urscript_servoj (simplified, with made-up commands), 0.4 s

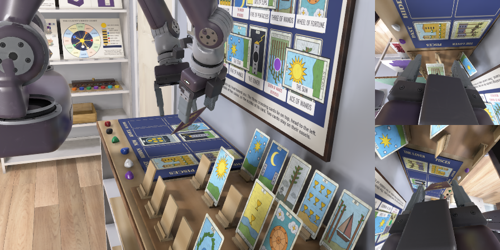R joints 1 18 26 103 46 40 30, 431 -93 207, 5 46 -89, -92 -32 -21, 70. L joints -6 26 26 102 53 35 36, 433 51 165, 2 -46 -89, 97 -20 12, 79. Torso joints 750. Base. Camera 109 -901 481, 33 88 -34, 94 -34 2
right: servoj([0.0167, 0.3073, 0.4601, 1.8027, 0.7978, 0.6948, 0.5190])
right: rq_move(66)
left: servoj([-0.0972, 0.4483, 0.4461, 1.7743, 0.9189, 0.6080, 0.6361])
left: rq_move(42)
set_torso([0.750])
set_base([0.000, 0.000, 0.0000])

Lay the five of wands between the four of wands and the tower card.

right: servoj([-0.0990, 0.4853, 0.4154, 1.6789, 0.9387, 0.7975, 0.8432])
right: rq_move(69)
left: servoj([-0.0439, 0.4365, 0.3894, 1.7918, 0.9630, 0.7233, 0.8769])
set_base([0.000, 0.000, 0.0004])
